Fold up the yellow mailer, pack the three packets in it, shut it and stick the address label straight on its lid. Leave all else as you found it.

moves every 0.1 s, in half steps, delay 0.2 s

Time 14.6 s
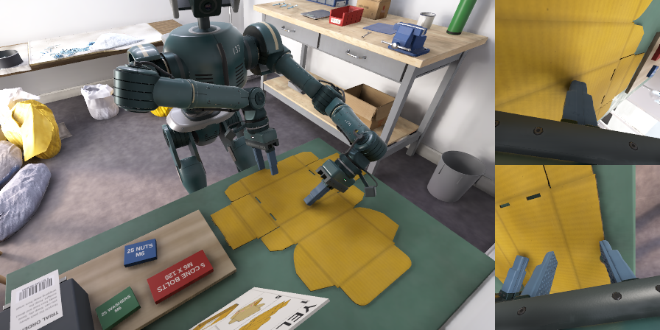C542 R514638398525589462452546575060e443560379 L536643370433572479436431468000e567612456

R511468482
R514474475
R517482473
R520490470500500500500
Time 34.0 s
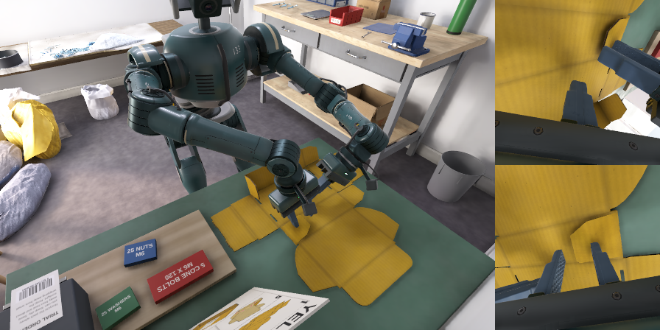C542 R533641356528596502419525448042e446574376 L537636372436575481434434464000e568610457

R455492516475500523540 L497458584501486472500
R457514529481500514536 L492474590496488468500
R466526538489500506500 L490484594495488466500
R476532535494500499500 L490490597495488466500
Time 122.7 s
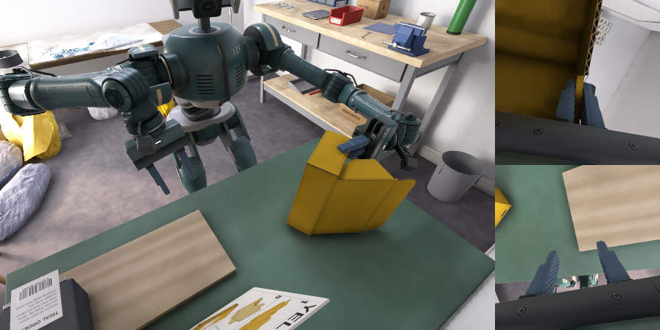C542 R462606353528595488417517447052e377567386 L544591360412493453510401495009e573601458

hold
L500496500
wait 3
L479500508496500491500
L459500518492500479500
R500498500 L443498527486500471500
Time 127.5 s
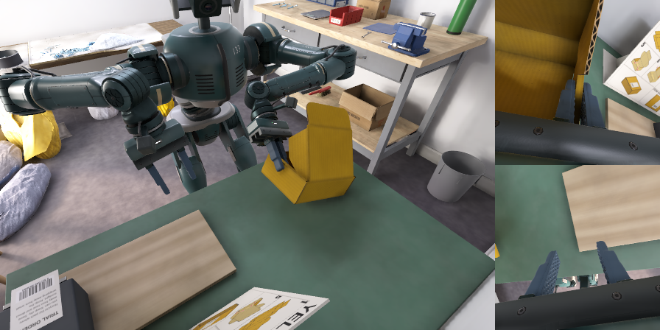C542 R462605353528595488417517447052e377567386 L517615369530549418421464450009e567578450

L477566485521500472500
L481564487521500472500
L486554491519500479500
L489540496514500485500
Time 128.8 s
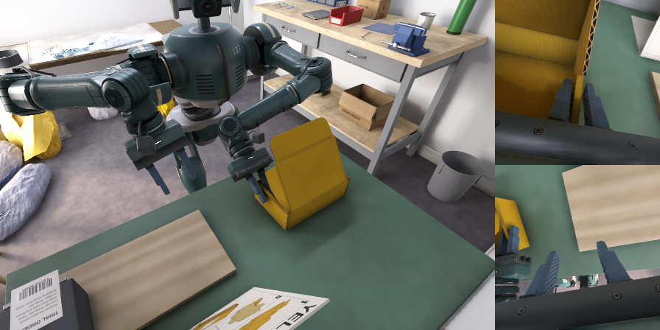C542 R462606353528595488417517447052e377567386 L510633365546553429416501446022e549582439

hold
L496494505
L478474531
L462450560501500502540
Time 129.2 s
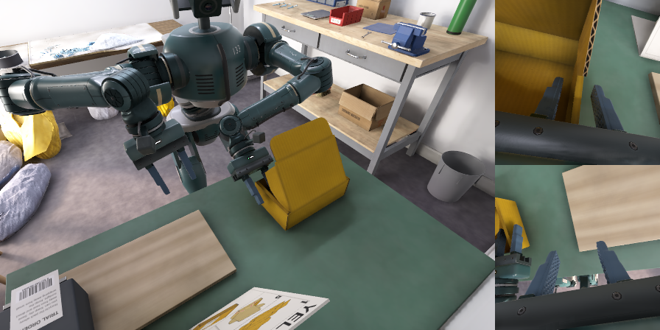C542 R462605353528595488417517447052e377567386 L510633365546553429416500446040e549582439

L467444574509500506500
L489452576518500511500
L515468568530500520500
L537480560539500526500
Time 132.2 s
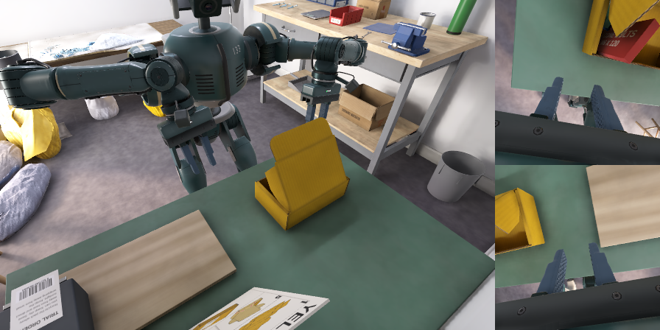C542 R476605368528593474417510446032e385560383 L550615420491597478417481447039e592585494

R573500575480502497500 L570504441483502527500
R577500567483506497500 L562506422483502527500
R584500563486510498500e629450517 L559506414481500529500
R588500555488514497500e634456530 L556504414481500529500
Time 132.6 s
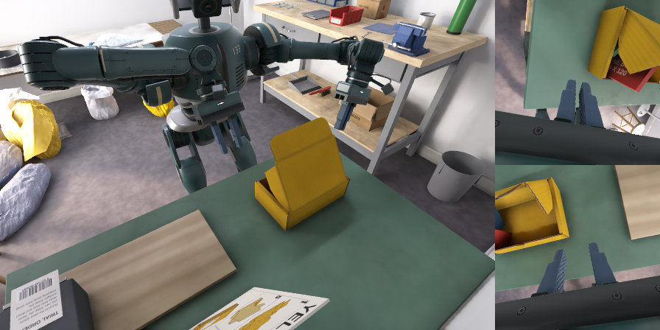C542 R491605384528587460416503446032e404549382 L567616415472590468423459451003e594589504

R590500548488518497500 L556504414481500529500
R591500542489520496500 L554504415483502527500
R592502541491520494500 L551506420485502526500
R593500538491522494500 L531504447490500517500
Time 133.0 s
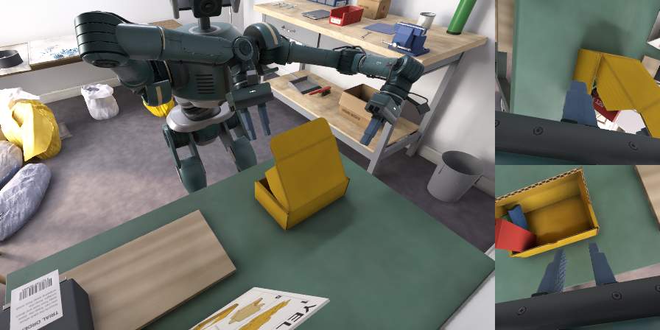C542 R509605396524582449411499455032e433540387 L579617397453577457435437458000e592594492

R593500538489522496500
R590502538489520496500 L498498497
R585506531489520496500
R561520505492514496500 L499500498500500500500
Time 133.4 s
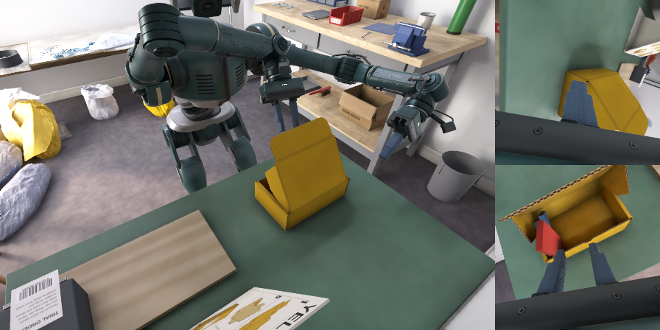C542 R529606404518577439404499471032e459540400 L587618386443567452444426463000e588595480

R533534478
R511528474
hold
R500500500500500500500
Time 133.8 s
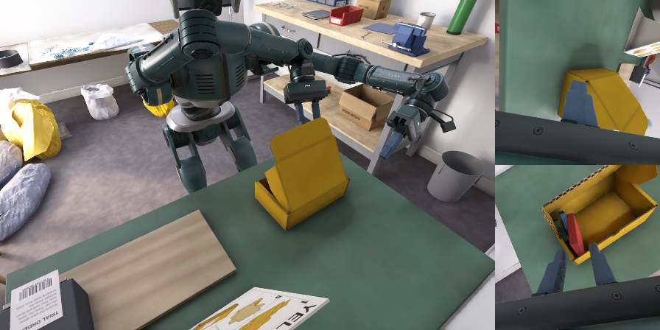C542 R543610406513573433402500481032e473546409 L586618386443567452444426464000e588595480

hold
hold
R503518483500500500497
R505536466500500500496
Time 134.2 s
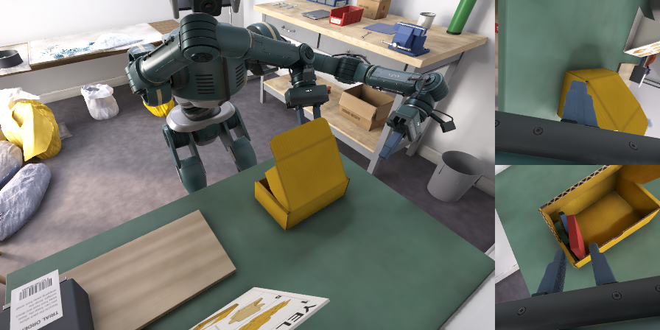C542 R543611405513573433402500481032e473546408 L586617386443567452444426464000e588595480

R507542462
R507534470
R505520484
hold
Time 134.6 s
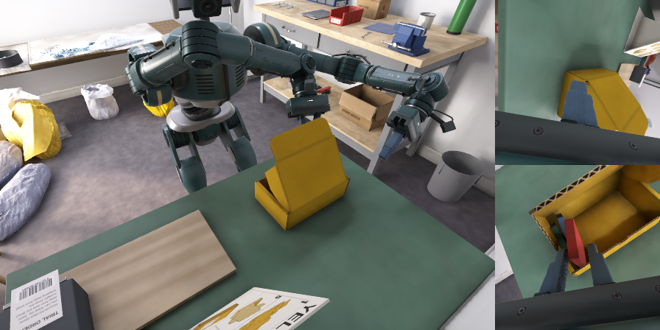C542 R544618399513573433402500481028e474551405 L586618385443567452444426463000e588595480

hold
R500500500500500500481
hold
hold
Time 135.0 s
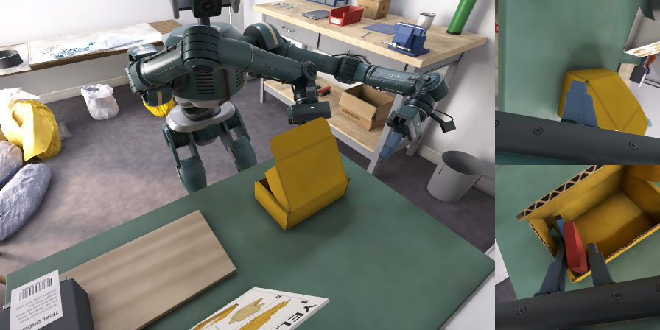C542 R545620397513573433402500481028e474551405 L586617386443567452444426464000e588595480

hold
hold
hold
R498496494500490500500
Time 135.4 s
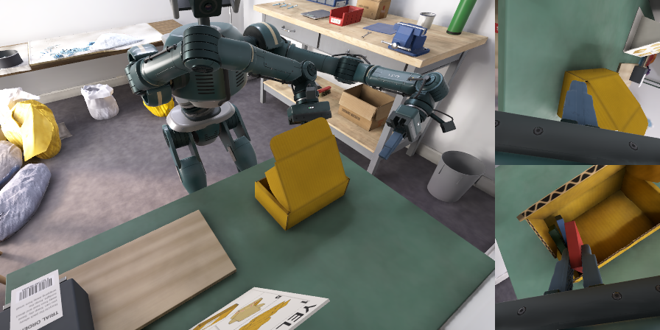C542 R545620397513573433402500481013e474551405 L586617386443567452444426463000e588595480

R496494488500478500500e473482483
R493492480500470500500
R493494478500466500500
R496498478500462500500
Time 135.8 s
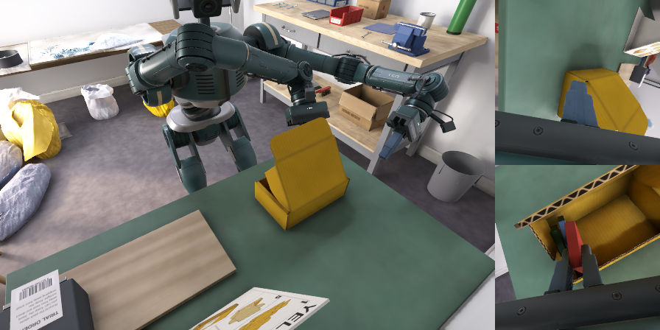C542 R544619396520573435404500471013e471550403 L586618385443567452444426464000e588596480

R497500480500464497500
R490502480505478486500
R479502481514494475500
R471504481521500467500
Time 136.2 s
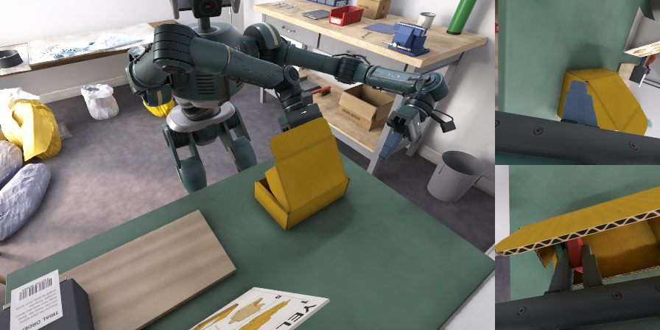C542 R543619390539573444416504446013e458548393 L586617386443567452444426464000e588596480

R469506481524500465500
R467510479523500463500
R466512478524500462500
R467516479524500462500
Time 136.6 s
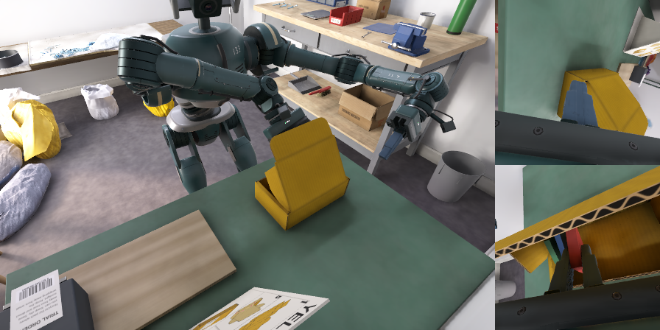C542 R537620387555570455420531449013e446551384 L586617385443567452444426464000e588596480

R467520479524500462500
R474520482521500465500
R478518484519500469500
R486512491511500482500
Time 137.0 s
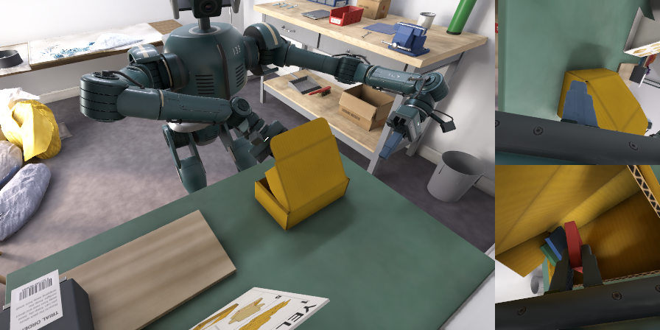C542 R530624383574559466433560458013e427564374 L586618385443567452444426463000e588596480

hold
hold
hold
R502500499500500500529
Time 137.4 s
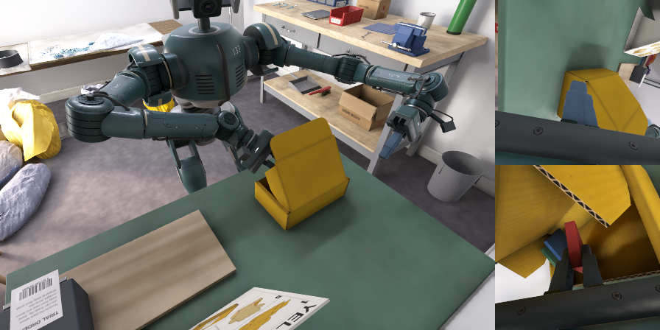C542 R528626381580552470440571462013e417574371 L586617386443567452444426463000e588596480

hold
hold
hold
hold
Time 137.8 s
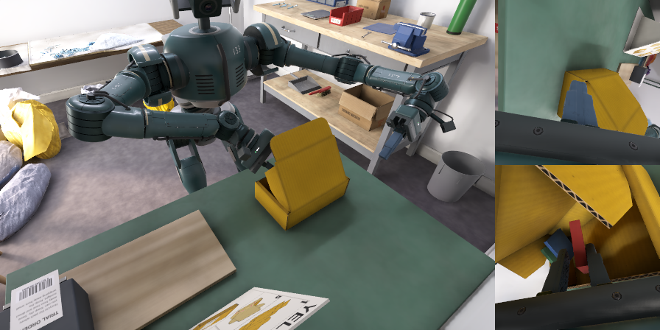C542 R528626381580552470440570462029e417574371 L586617386443567452444426463000e588596480

hold
R497500500500500500508
R495504496498498507500e502480503
R492510493496494515500
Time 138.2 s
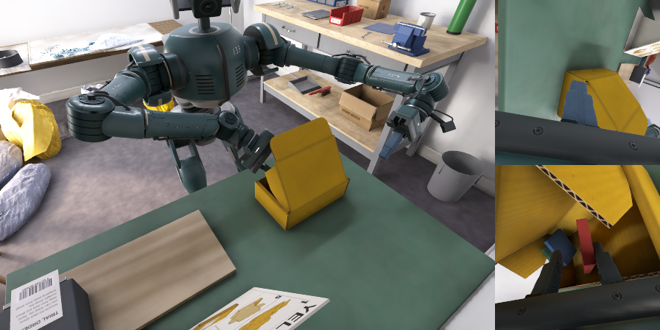C542 R528626381580552470440570462042e417574371 L586617386443567452444426463000e588596480

R487514489494494522500
R482518489492494526500
R481516487489496528500
R482512489487498529500
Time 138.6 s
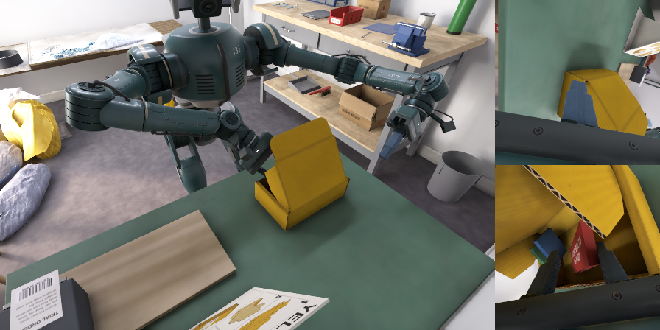C542 R526628379574561471433561458050e418568373 L586617385443567452444426463000e588596480

R484504492486500528500
R486492495483500525460e531448522
R495464514480504517460e533442528
R509440533477506509460e542440534
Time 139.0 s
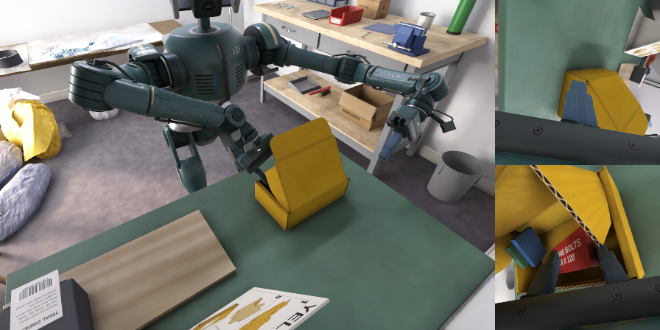C542 R522630377559572464423539450049e425555377 L586617385443567452444426463000e588595480

R538448549478506507460e570452538
R565468554481504504500e597472540
R577486547488502504500e598488539
R576490539492502503500
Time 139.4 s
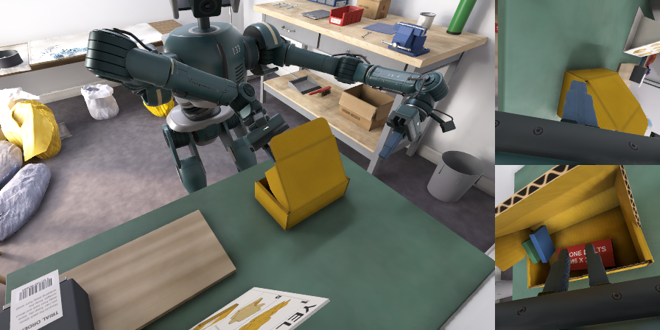C542 R529620386554569451419526448013e439546385 L586618386443567452444426463000e588596480

R574494533494500505500
R569494529496500505500
R543496518
R515498507
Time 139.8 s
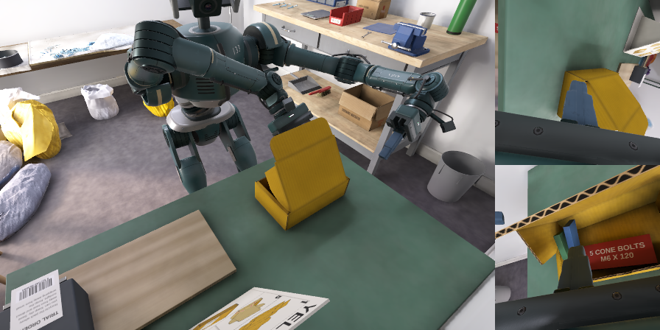C542 R543618392551568447418521447000e453545391 L586618385443567452444426463000e588595480

hold
hold
R523520481
R543540464500500497500
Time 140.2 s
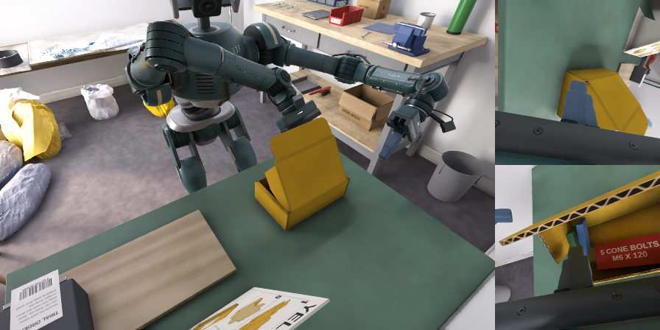C542 R547618394551568447417521448000e458546394 L586617385443567452444426463000e588595480

R537538470
R520524483
R508512491
R504510492
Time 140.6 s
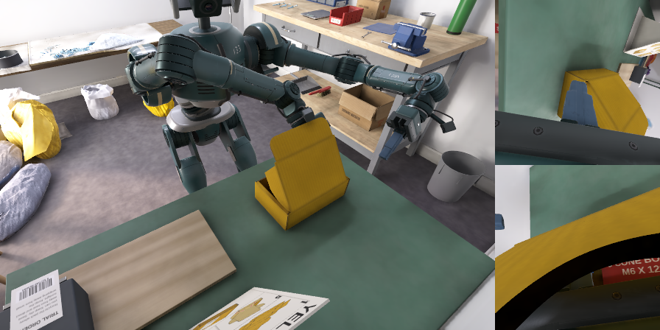C542 R553624388551568447418522448000e462552393 L586618385443567452444426463000e588595480

R496508491
R487508489
R479510485
R474512482
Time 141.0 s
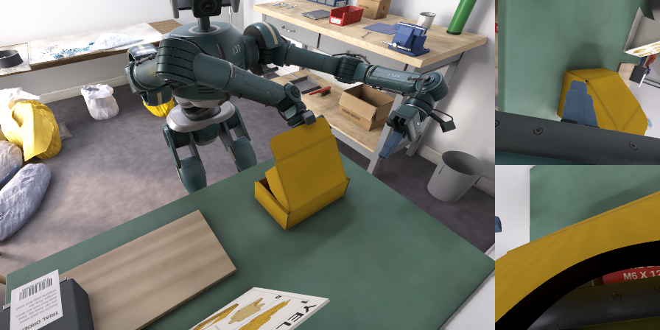C542 R553625387552567447418522448000e462554392 L586617386443567452444426464000e588595480

R470516480
R470518480
R473520480
R473514487501500502500
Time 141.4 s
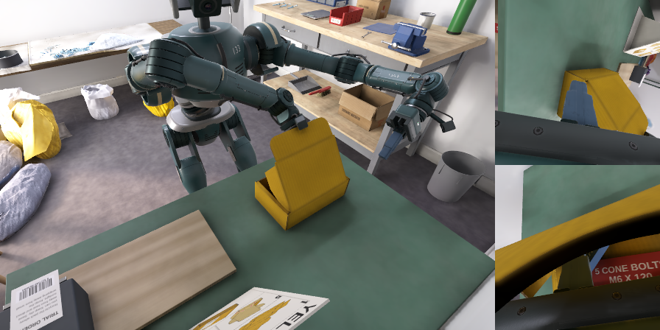C542 R548627383552567447418522448000e458553389 L586617386443567452444426464000e588595480

R463480510502500509500e474468505
R449444535503498515540e464438519
R438438548510498527540e460436520
R433454547518498539540e462452513
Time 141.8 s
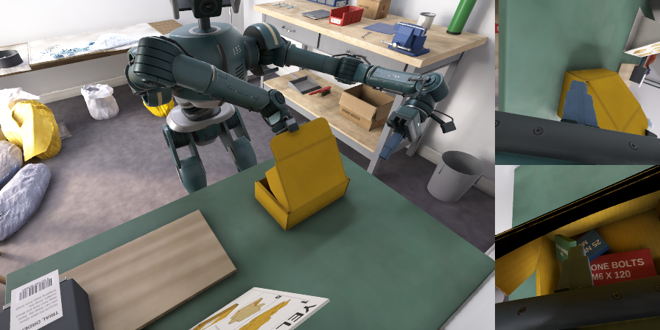C542 R539623385548571449417518447001e451547389 L586618385443567452444426463000e588596480

R433466547525496544540e469468508
R437472546525496541540
R460484530516498525540
R486494511506498511540
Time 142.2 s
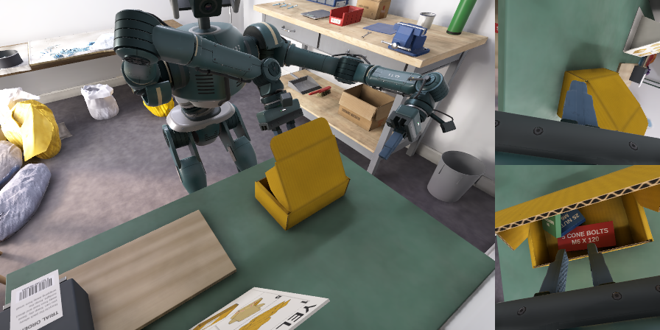C542 R526616393529587460415504447033e445541391 L586617385443567452444426464000e588595480

R498500501502500503540
R501500502501500502540
R498500501500500500536
hold
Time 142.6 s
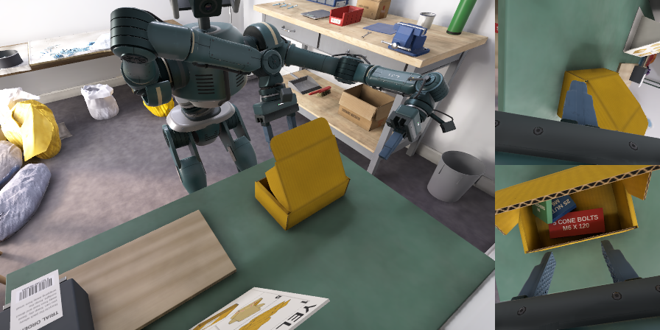C542 R523614396522591465416500446073e444540391 L586617386443567452444426463000e588595480

hold
hold
R517512490503500480460
R534522482507500462460
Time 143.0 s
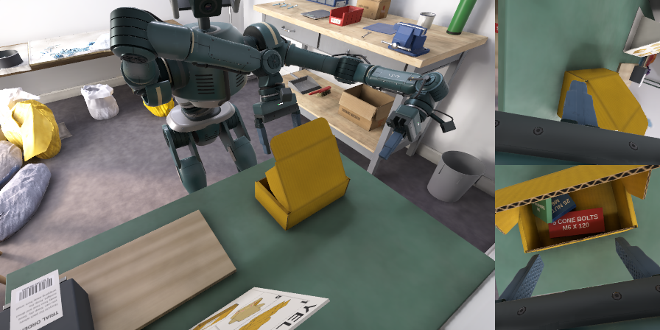C542 R523614396523591464416500446100e444540391 L586617386443567452444426463000e588595480

R537526480510498456460
R537524480508498454460
R537524480510498453460
R537526480510498453461
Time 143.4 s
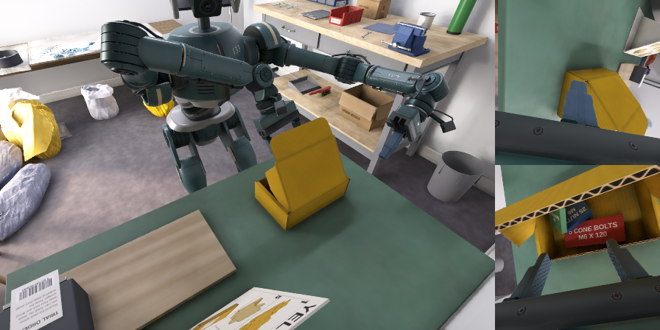C542 R531619392549581470420528447069e438546384 L586617386443567452444426464000e588595480

R538528477508498457500
R539528476507498462500
R539528469504500475500
R535528464501500487494e514540492
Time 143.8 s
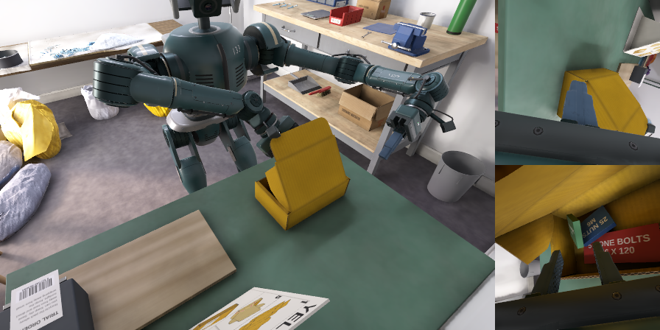C542 R538625388571566475432553449037e434557377 L586617386443567452444426463000e588595480

R531524475e523518501
R525520487e524514502
R520516493e518514501
R514512495500500500483e513512501
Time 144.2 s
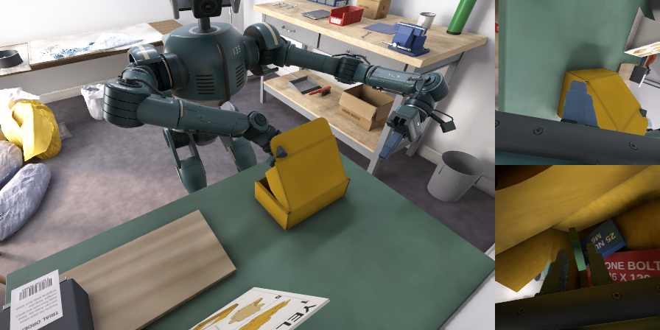C542 R545630382576560476438559449027e436568375 L586617386443567452444426463000e588596480

R508504497e508504501
Re503502500
hold
hold
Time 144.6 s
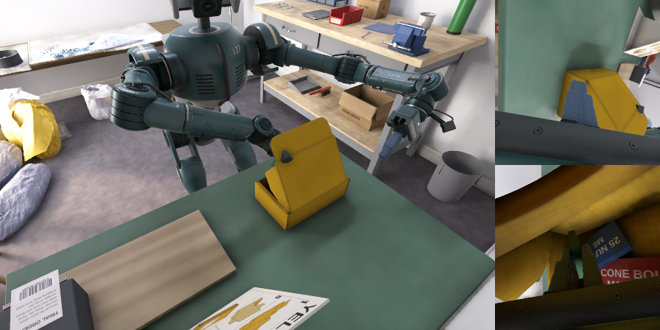C542 R548632382577560476438559449013e439570375 L586617386443567452444426464000e588595480

R500502500498500501497
R500502500498500501497
R500502500500500500497
R499502498501502502497
R500502500501502502497
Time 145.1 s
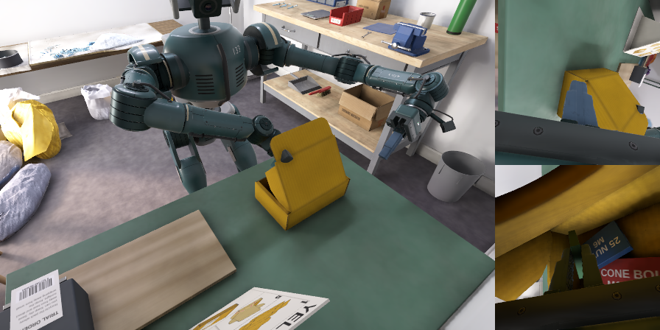C542 R548632382577560476438559449013e439570375 L586617386443567452444426464000e588596480

R500502500498500501506
hold
hold
R488488501497506500500
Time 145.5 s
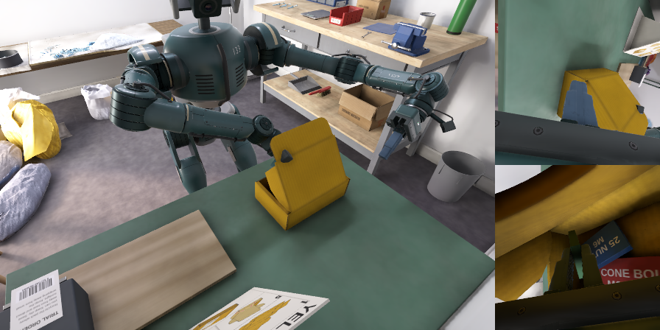C542 R548632382576560476438559449013e439570375 L586617386443567452444426464000e588596480

R474474505496512498500
R468466507494516495500
R466468508492518493500
R465476506492516496500
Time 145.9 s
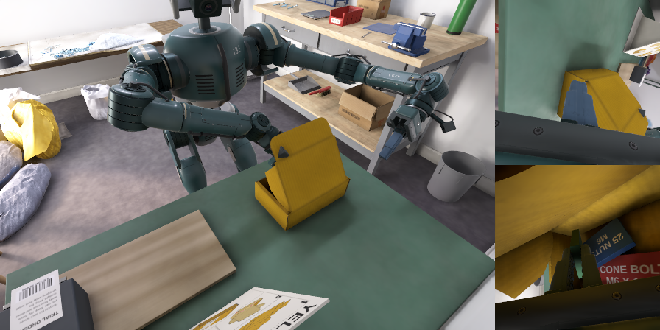C542 R545630382576559471436559451012e437569374 L586618385443567452444426463000e588596480

R467486502495514496500
R474496499496510498500
R480504497498506497528
R490506497
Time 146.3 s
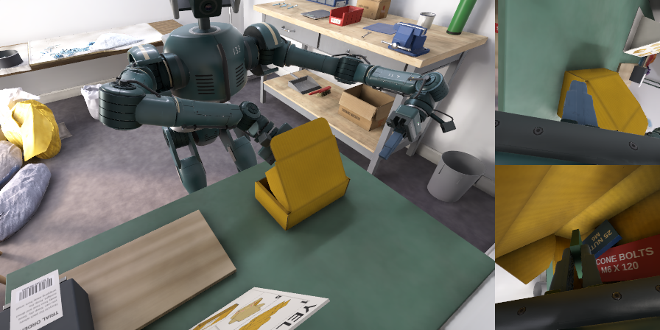C542 R537625383574554460432559456012e433569374 L586617386443567452444426464000e588596480

R497504500500500500500
hold
hold
hold
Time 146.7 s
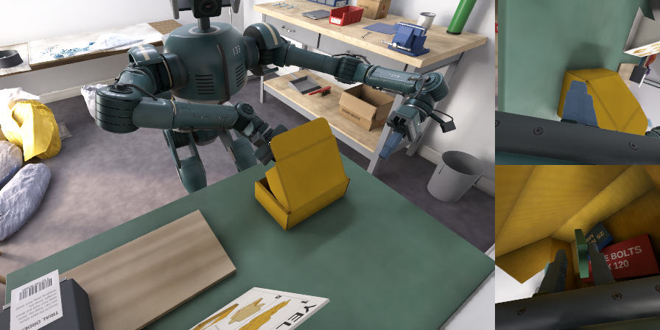C542 R535625383573553457432559457035e432570373 L586617385443567452444426463000e588596480

R497502500500500503505
R486508495495498514500
R477514492491496524500
R470510493487496529500e505454514
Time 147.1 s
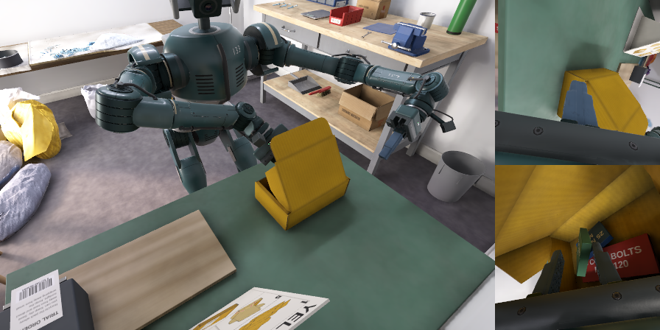C542 R534626383572554457431557456045e432568374 L586617385443567452444426463000e588596480

R467506492488498531500e507450517
R466500495486500528500
R467490502486500525500
R466466525496498525500
